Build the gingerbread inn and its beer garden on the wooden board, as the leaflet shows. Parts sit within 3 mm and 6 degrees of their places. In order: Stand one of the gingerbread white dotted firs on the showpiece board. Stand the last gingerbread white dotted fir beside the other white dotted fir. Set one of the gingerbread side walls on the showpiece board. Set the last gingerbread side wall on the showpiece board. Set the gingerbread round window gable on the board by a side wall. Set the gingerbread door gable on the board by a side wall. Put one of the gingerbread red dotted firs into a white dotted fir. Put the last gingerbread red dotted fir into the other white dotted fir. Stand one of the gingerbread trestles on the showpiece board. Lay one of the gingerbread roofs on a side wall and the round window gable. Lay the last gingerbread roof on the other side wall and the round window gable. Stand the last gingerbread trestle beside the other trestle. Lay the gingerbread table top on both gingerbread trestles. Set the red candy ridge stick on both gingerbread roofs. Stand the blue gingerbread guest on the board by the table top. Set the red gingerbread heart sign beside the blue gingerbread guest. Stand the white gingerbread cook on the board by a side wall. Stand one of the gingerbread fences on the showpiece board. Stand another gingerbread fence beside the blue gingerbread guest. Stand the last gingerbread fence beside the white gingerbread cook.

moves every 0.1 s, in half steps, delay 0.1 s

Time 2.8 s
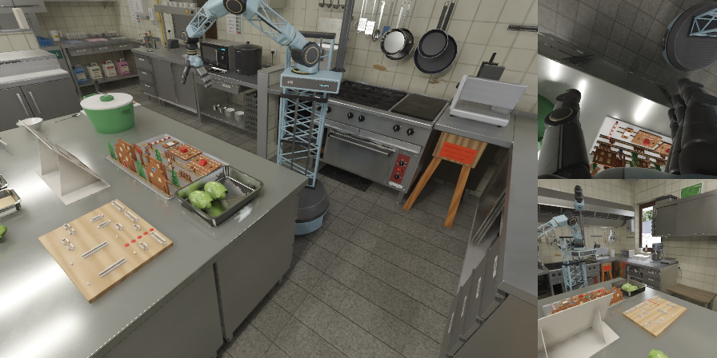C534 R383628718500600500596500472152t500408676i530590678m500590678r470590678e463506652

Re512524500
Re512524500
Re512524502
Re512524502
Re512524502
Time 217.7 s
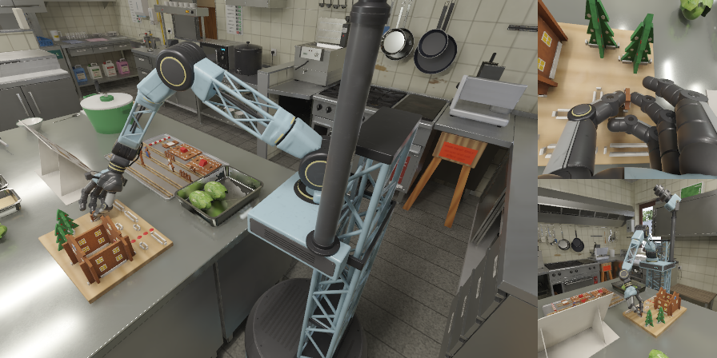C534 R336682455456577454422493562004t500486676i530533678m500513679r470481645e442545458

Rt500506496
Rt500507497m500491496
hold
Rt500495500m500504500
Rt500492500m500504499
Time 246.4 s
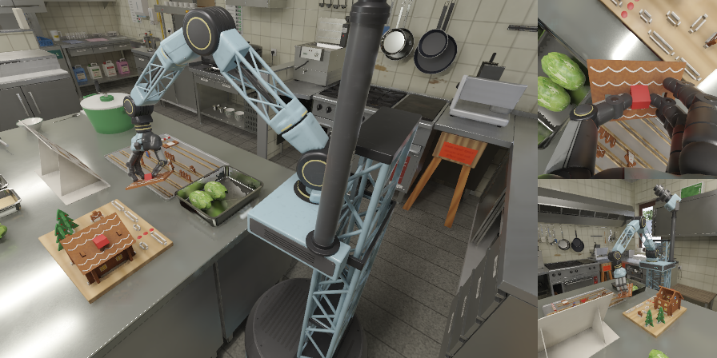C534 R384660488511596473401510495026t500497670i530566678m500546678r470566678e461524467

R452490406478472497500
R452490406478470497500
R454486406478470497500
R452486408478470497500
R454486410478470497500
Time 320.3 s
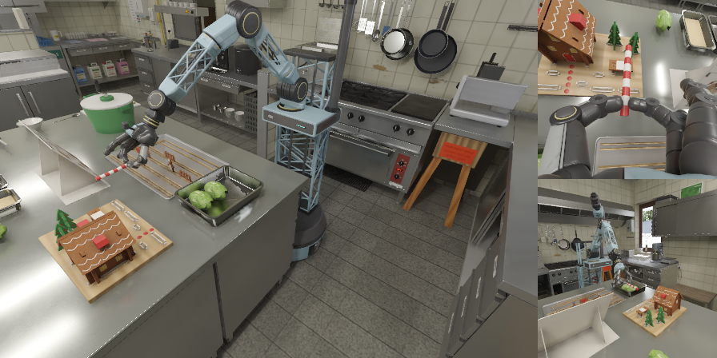C534 R365643480450573453423489563006t500482659i530595676m500511660r470601674e477522563

R509492428498500502500
R509492428498500502500
R507492430
R507492430498500504500
R509492428498498504500
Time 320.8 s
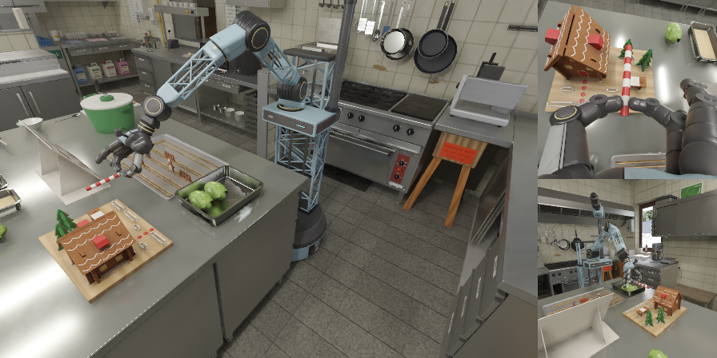C534 R367641461450572452423489563006t500482659i530595676m500511660r470601674e486531547

R507492430498498502500
R507494430
R507494428498500502500
R509492428
R509492430496498502500
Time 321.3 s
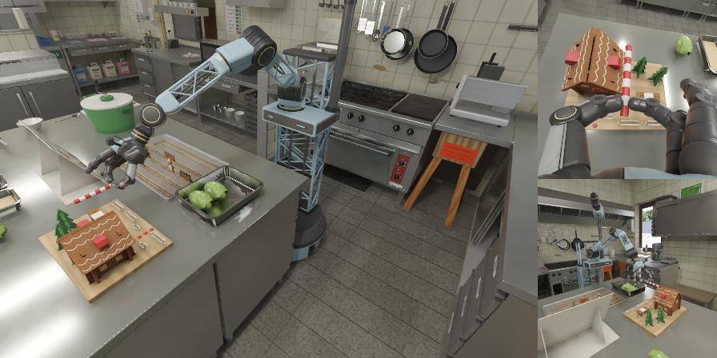C534 R370640441450571451423488562006t500482659i530595676m500511660r470601674e493542534

R507492430
R507494430
R509496430498500502500
R507502434498498504500
R506508442
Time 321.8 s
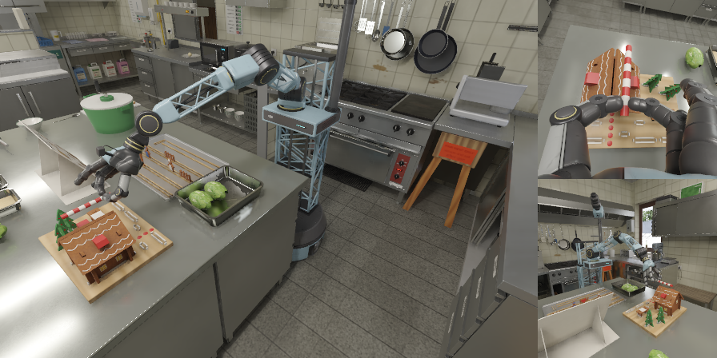C534 R372638422449570450422488562006t500482659i530595676m500511660r470601674e495557525

R503516464
R501520484
R500512496
hold
R500498502498500500500
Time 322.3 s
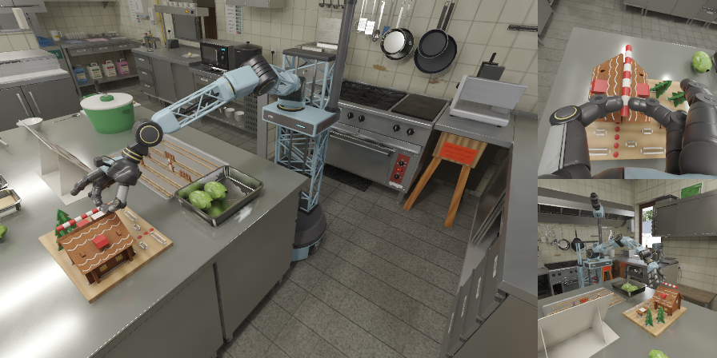C534 R373642414449570449422488562006t500482659i530595676m500511660r470601674e495566521

hold
hold
hold
hold
R500502500500496502500
R502506500502494502500
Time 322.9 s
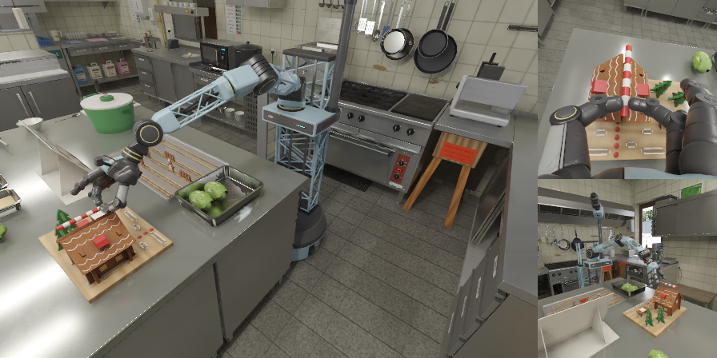C534 R373642415449569449422488561006t500482659i530595676m500511660r470601674e495565522

R502516500e500508496
R502526500e502514494
R500526498
R498520500
R500510502
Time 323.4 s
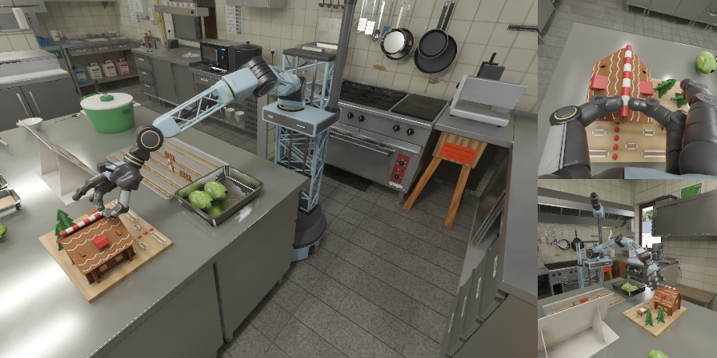C534 R373647415450569448421487559006t500482659i530595676m500511660r470601674e494567521

hold
hold
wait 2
R500502500
R500504500
hold
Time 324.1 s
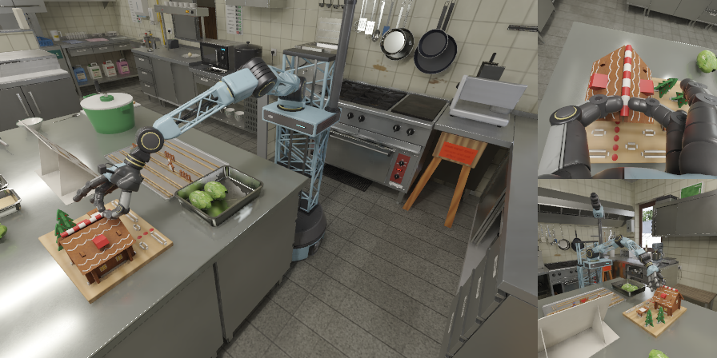C534 R373648415450569448421487559006t500482659i530595676m500511660r470601674e494567521

hold
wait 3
Rt500504498m500495497
Rt500501500m500499500
R500500500t500499500m500501500
hold
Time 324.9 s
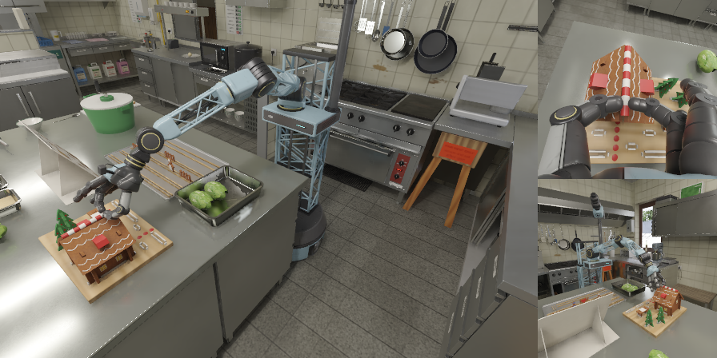C534 R373649415450569448421487559006t500482659i530595676m500511661r470601674e494568521

Rt500498500m500502500
Rt500497500i500510495m500505500r500508495
Rt500494499i500519489m500508499r500513491
Rt500492499i500520488m500510499r500514491
Ri500519487m500509500r500514490
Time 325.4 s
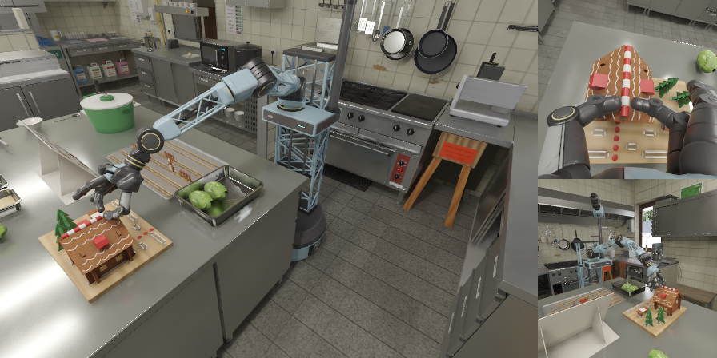C534 R373649415450569448421487559016t500477658i530607670m500517660r470610668e494568521

Rt500497500i500513491r500511491
Ri500508494r500507494
Ri500504497m500501500r500505496
Rt500501500
Ri500502498
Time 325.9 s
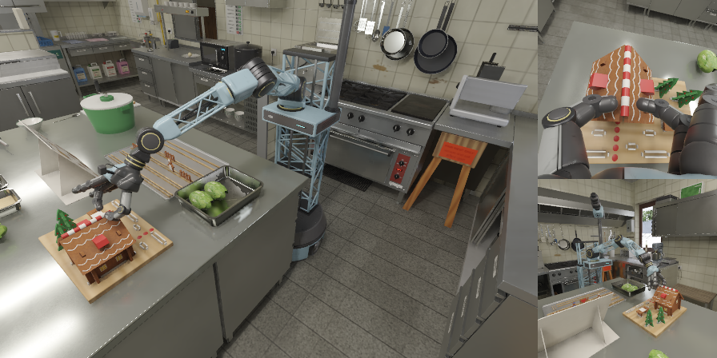C534 R373649415450569448421487559028t500473658i530623659m500524660r470623659e494568521

hold
hold
R500492500i500503498
R500482500
R500480502i500502498
R500484502
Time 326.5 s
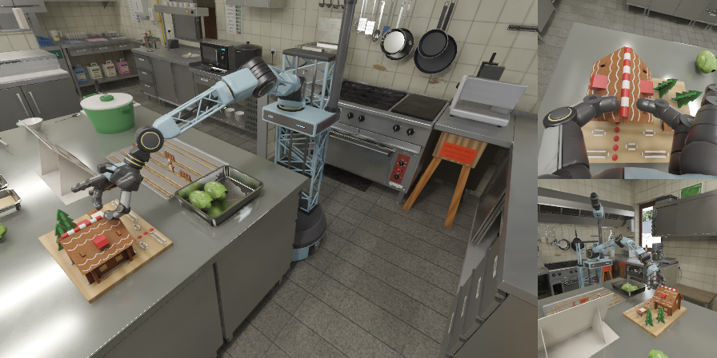C534 R373647415450569448421487559027t500474658i530624658m500524660r470625657e494567521

R500492500
hold
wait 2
Rt500497503i500498502m500503503r500498502
Rt500485513i500490508m500516513r500491508
Rt500461521i500479516m500540520r500480515
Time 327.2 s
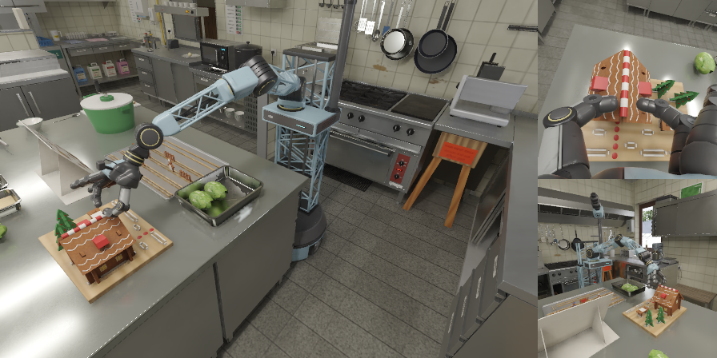C534 R373645415450569448421487559028t500473658i530625657m500525661r470624657e494566522

Rt500446516i500475516m500551515r500473517
Rt500452506i500476513m500544505
Rt500468498i500483508m500525499r500484507
Rt500482497m500514498
Rt500492498m500508499r500495502
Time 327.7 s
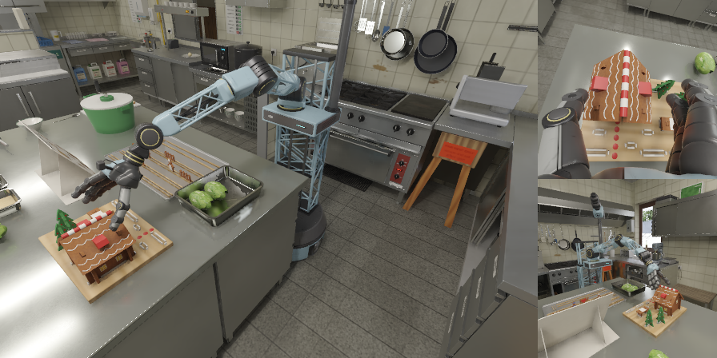C534 R373645415450569448421487559143t500416678i530594677m500582680r470596676e494566522

Rm500505499
R500492504t500503499i500496500m500496499r500495500
R498478510502500500500t500506499i500493500m500491500r500492500
R493474528506500496500t500508499i500491499m500489499r500490500
R486482553510500492500t500510500i500490500m500490500r500490500
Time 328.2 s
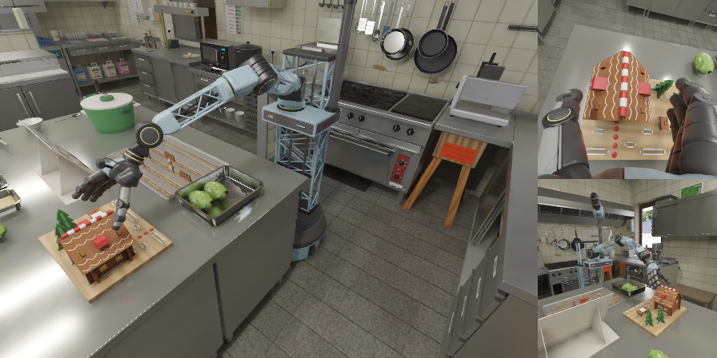C534 R373643416450569448421487559149t500412676i530586679m500585678r470586678e494564522

R479496571512502490500t500510500i500490500m500490500r500490500
R481506577514502487500t500508500i500490500m500490500r500490500
R483516577516502487500t500507500i500489500m500489500r500490500
R481518575516502487500t500506500i500489500m500489500r500489500e484492511
R481520577514502487500t500507500i500489500m500489500r500489500e482494511
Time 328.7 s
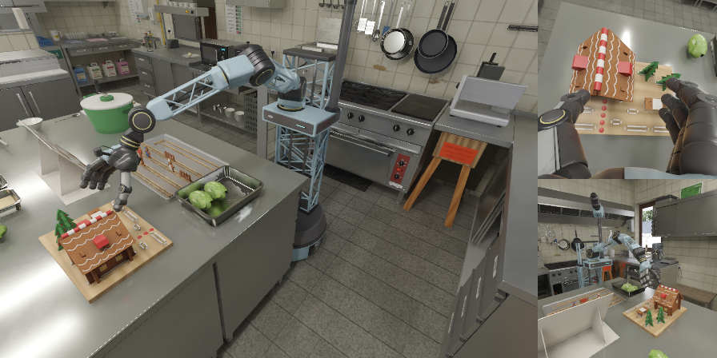C534 R368643434456579457420488559120t500425676i530570678m500568678r470570678e491557527

R483520577514500487500t500507499i500489500m500488500r500488500e480494513
R483520579516500487500t500508499i500488500m500488500r500488500e478496513
R483518577514502487500t500509499i500488500m500488500r500488500
R485518575514502487500t500510500i500488500m500489500r500489500
R483518577516502489500t500510500i500489500m500489500r500489500
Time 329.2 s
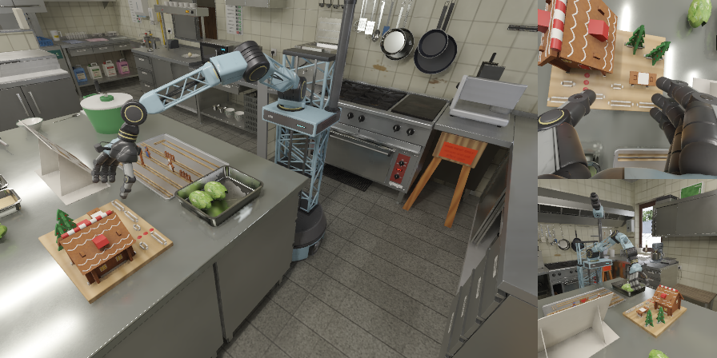C534 R364648455465588468420489559093t500435676i530553678m500551678r470553678e486555530

R483516577514502489500t500511500i500489500m500488500r500488500
R485516577514502487500t500511500i500488500m500488500r500488500
R485514579514502487500t500510500i500488500m500488500r500488500
R485514579514502487500t500511500i500489500m500495500r500490500
R485512579516502487500t500511500i500495500m500495500r500495500
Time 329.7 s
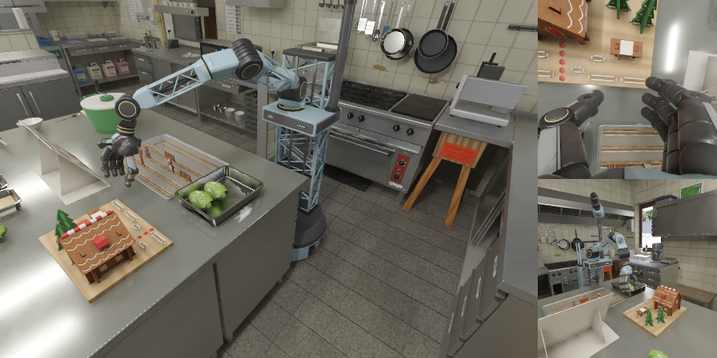C534 R359653476474594480420490559061t500449676i530536678m500534678r470536678e480554534

R487512579516502487500t500512500i500496500r500496500e476512509
R485512579514502489500t500512500r500498500e476512509
R487510577514500489500t500501500i500499500r500499500
R487510579514502487500t500504499i500497499m500497499r500497499
R485510581514502487500t500502500i500499500m500499500r500499500
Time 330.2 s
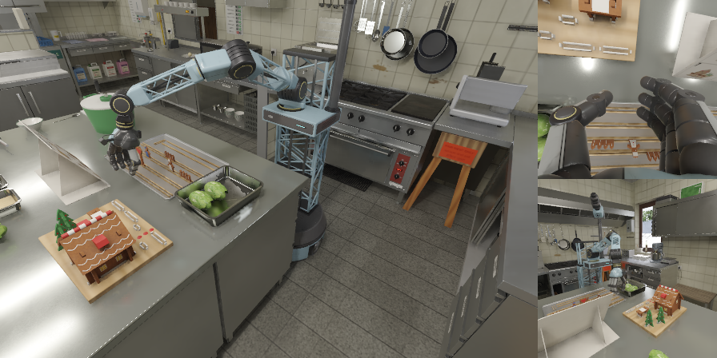C534 R356656498483598492419491558042t500464676i530529678m500529678r470529678e473555538

R487510579514502487500t500505500r500500501
R487506579516502487500t500504500i500501500m500501500r500501500
R487504579516502487500i500499500m500499500r500499500
R485506579514502489500t500507498i500496499m500497499r500496499
R487504581514502489500t500501500i500501500m500501500r500501500
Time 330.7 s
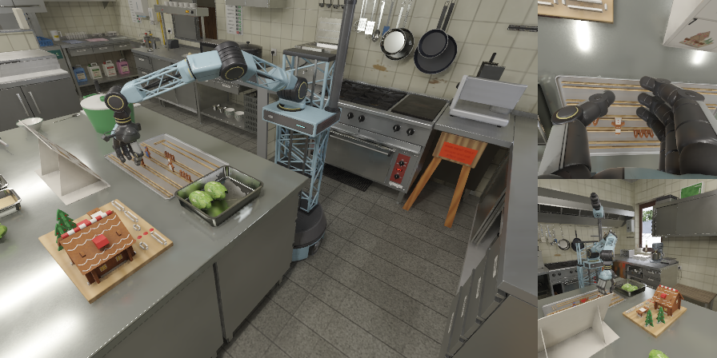C534 R352658520495600505420492559038t500467676i530528678m500528678r470528678e464558543

R487504579514500487500t500501500i500501500e469522515
R487502579514500487500t500499501r500502500
R487504579514502487500
R487500581514502487500
R485500579514502487500
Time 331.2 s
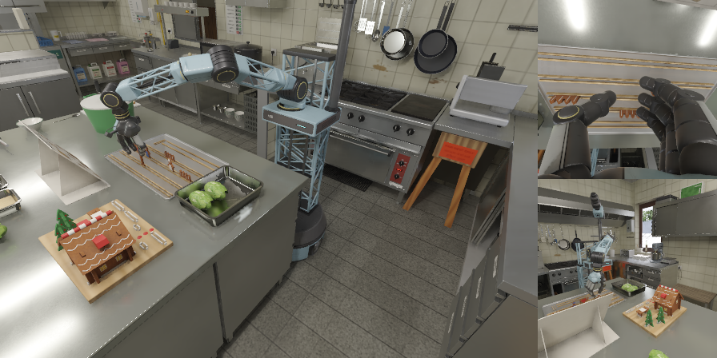C534 R349659542505598518420494559036t500469676i530528678m500529678r470528678e456562548

R485500579516502489500
R487500579516502489500
R489502578514502487500
R485506581514502487500
R487514575514502489500
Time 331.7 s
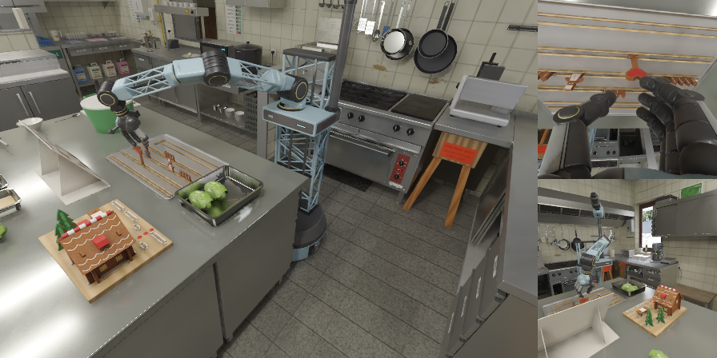C534 R345659564516594530420495560036t500469676i530528678m500529678r470528678e446568555

R490526562512500490500
R492530544508500494500e476540513
R495528524504500496500
R498518508
hold
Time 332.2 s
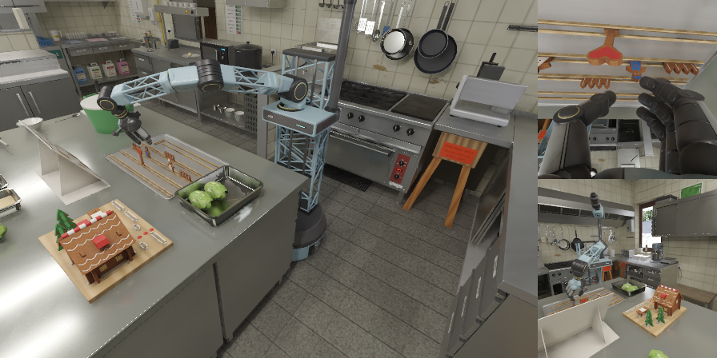C534 R342665579524590537420496560036t500469676i530528678m500529678r470528678e439578560

hold
hold
Rt500508500i500507500m500507500r500507500
Rt500507501i500508501m500508501r500510502
Rt500507501i500508501m500508501r500510502
Rt500508501i500508501m500508501r500510502
